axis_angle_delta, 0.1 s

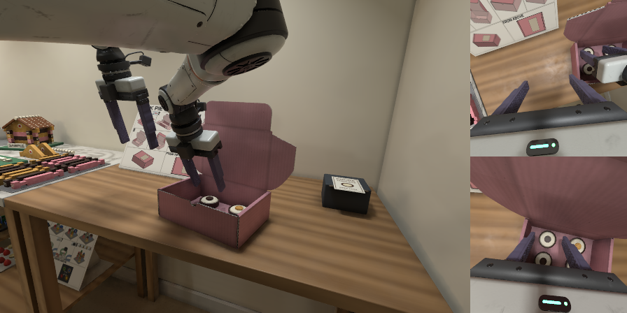R 641 -16 71, 45 0 -89, 6 -100 3, 72. L 554 161 181, 27 1 -96, 2 -100 0, 108. Base. Camera 158 -382 301, 84 49 -24, 52 -86 4

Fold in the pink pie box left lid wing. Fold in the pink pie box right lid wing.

right position: 0.1 -0.1 4.9; rotation: -0.27 0.45 0.85 5.0
base: 0.0 0.0 0.0
